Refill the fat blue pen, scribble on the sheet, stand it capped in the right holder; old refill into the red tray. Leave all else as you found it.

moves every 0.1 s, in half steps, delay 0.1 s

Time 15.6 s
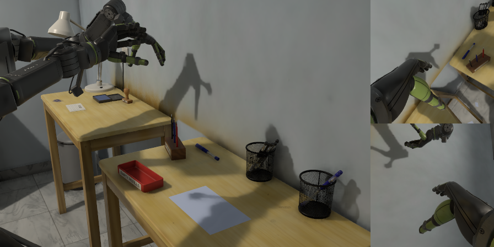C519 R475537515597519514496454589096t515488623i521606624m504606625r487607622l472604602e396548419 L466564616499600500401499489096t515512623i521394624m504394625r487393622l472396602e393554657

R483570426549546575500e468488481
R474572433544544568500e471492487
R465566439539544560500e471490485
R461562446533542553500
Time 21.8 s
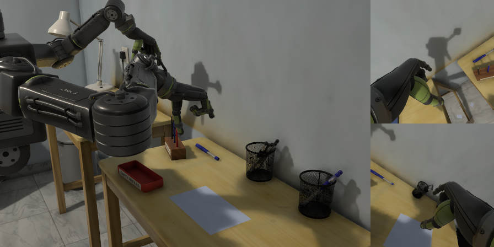C519 R510581498524596514584473546055t515499624i516594625m506543575r490540566l479539560e479548403 L467564612499600500412499452055t515501624i516406625m506457575r490460566l479461560e384554621

R510548587495500512500t501513483i501488483e547520601 Lt501487483i501512483
R510548587495500512500t500510485i501491490 Lt500490485i501510490
R512548587495500512500t500508491i500497496 Lt501489490i501505496
R512550589495500512500t500504496i500497499 Lt500496496i500503499
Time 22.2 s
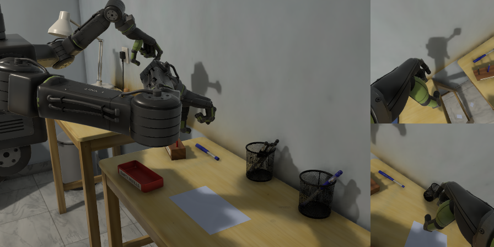C519 R513593517514599510587483547031t516514610i516577608m506543575r490540566l479539560e489553424 L467564612499600500412499452031t516486610i516423608m506457575r490460566l479461560e384555621

R512550589495500512500t500501500i500498499 Lt500497499i500503500
R512550587495500512500t500506498i501491497m500500497r500500498l500501498 Li500503499
R512550587495500512500t500502500i500498500m500500499r500500499l500500499 Lt501490498i502511496m500500497r500500498l500499498
R512550587495500512500i500502501r501500500e493518598 Lt500498500i500503499m500500499r501500500l500500499
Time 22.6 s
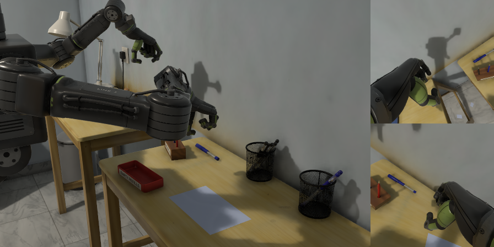C519 R516604537504600505588494547025t516518607i517573607m506543574r490540566l479539560e492559445 L467564612499600500412499452024t516481606i517428608m506457575r490460566l479461560e384554621

R512550587495500512500t500498500m500500501r500500501l500500501e487512599 Lt501490498i502509497m500500498r500500498l500500498
R514550588497500512500m500500501 Lt500502501i499495502m500500502r500500501l500500501
R514550586497500510500t500499500 Li499495502
R515546582497500510500
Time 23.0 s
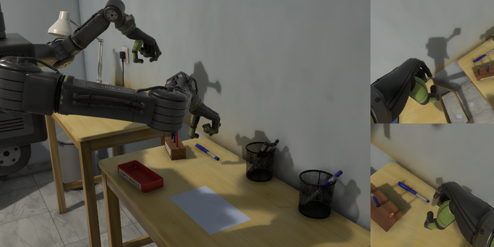C519 R518615556495600501588504547024t516519606i517574608m506543574r490540566l478539560e490562467 L467564612499600500412499452012t517473605i518435605m506457573r490460565l479461558e383554621

R513542578497500510500
R509528551497500506500 Lt500501500
R502510518
hold
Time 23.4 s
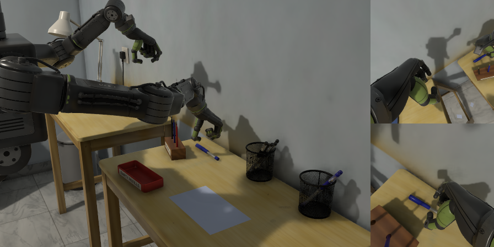C519 R520625572487599497587512547025t516519607i517575608m506543574r490540566l478539560e481565488 L466564612499600500412499452020t517477606i517428608m506457575r490460566l478461560e383554621

R501498494
hold
R500498498
hold
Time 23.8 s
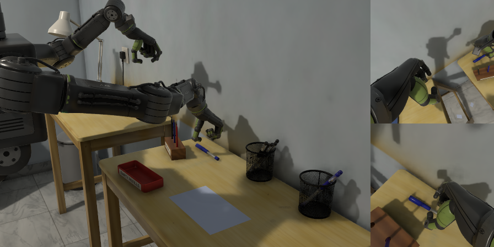C519 R521625572488599498587512547025t516519607i517575608m506543574r490540566l478539560e480565488 L467564612499600500412499452020t517477606i517428608m506457575r490460566l478461560e384554621

L498496498
L498496496
hold
hold
hold
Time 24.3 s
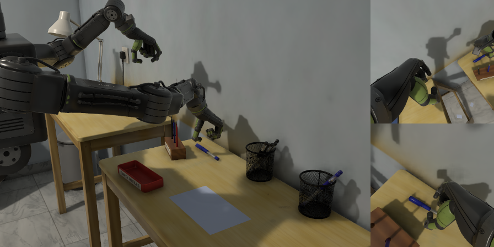C519 R521625572488599498587512547025t516519607i517575608m506543574r490540566l478539560e480565488 L466564612499600500412499452020t517477606i517428608m506457575r490460566l478461560e383554621

R498514496t501505500i500495500
R499532494500502502500
R499540494i501495500
R501536494i501495500
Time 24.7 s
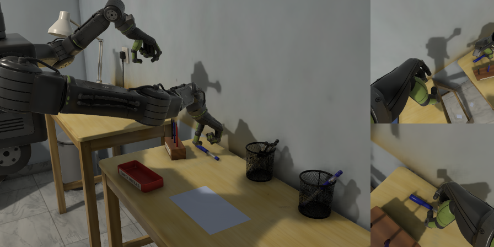C519 R521630572487599498588513547019t517523607i517570608m506543574r490540566l478539560e480566489 L466564612499600500412499452020t517477606i517428608m506457575r490460566l478461560e383554621

R499530494t500502500i500495500
R498522496t500502500i500495500
Rt500503500i500495500
R498502498t501503500i501495500
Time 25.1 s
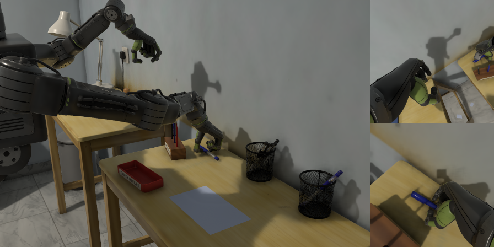C519 R521636571487599498588512547013t517526607i518565607m506543574r490540566l478539560e478570490 L466564612499600500412499452020t517477606i517428608m506457575r490460566l478461560e383554621

Rt501504500i501495501
Rt500504500i500495501
Rt500504500i500496501
Rt500504500i500495500
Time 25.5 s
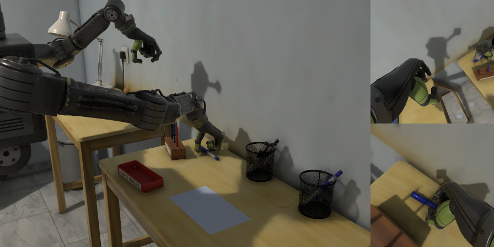C519 R521636571487599498588512547006t518530607i518559608m506543574r490540566l478539560e477570490 L466564612499600500412499452020t517477606i517428608m506457575r490460566l478461560e384554621

Rt500504500i501495500
Rt500499499i500499499
Rt500501498i500498498m500500499r500500499l501500499
Rt501504497i501496497m500500497r500500497l501500497
